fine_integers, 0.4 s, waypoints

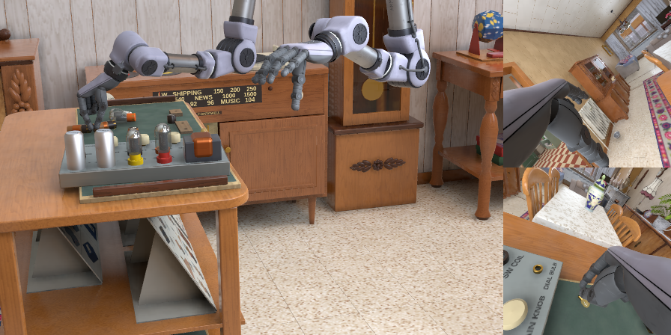R 520 -334 87, 10 9 -99, 63 -78 0, 0, tips 15 39 124, 21 53 126, 5 43 70, -11 40 63, -27 38 56. L 455 282 250, 59 4 -80, -80 5 -59, 96, tips 15 12 123, 26 -105 124, 5 -106 125, -16 -106 122, -40 -102 103. Base. Camera 1507 1339 573, -64 -70 -31, -73 68 -2
52015,-33389,8719,-29116,-10274,-1958,0,1458,3918,12396,2088,5251,12564,500,4327,6996,-1139,4028,6262,-2729,3848,5609,45479,28163,25021,-18033,18724,-5546,9600,1502,1200,12308,2592,-10543,12444,500,-10620,12530,-1612,-10634,12168,-3973,-10203,10318,0,0,0

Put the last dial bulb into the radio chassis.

50391,-34066,7644,-28917,-4834,-5628,1410,1512,2596,12434,2272,6685,12550,500,4373,7399,-1145,3962,6553,-2735,3765,5913,45475,28150,25018,-18033,18723,-5545,9600,1500,1194,12310,2592,-10540,12445,500,-10616,12531,-1612,-10633,12168,-3972,-10201,10319,-11,-9,1
